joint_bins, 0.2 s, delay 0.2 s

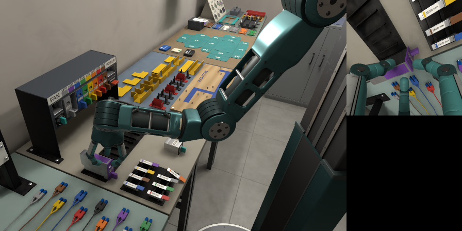R joints -5 22 80 -44 -93 -94, 535 -47 88, 13 -6 -99, -8 99 -7, 37, tips 0 -27 153, 23 13 152, -23 13 153. Torso joints 811. Base. Camera 395 551 684, -8 -81 -58, -100 4 7

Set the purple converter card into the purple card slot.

128 128 127 128 129 129 64 128 128 128 128 128 128 128 128 128 128 128 128 128
